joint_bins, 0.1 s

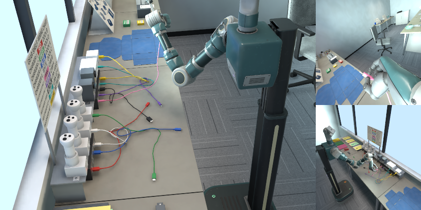R joints 36 12 41 108 -66 -90 96, 355 -630 354, 32 -74 -59, -92 -39 0, 0, tips 19 35 106, 19 55 108, 7 45 62, -10 43 56, -22 41 51. Torso joints 734. Base. Camera 497 1341 1168, -5 -82 -57, -99 9 -5

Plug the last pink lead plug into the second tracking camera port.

118 126 127 129 141 130 128 0 128 128 128 128 128 128 128 128 128 128 128 128 128 128 128 127 128 128 128
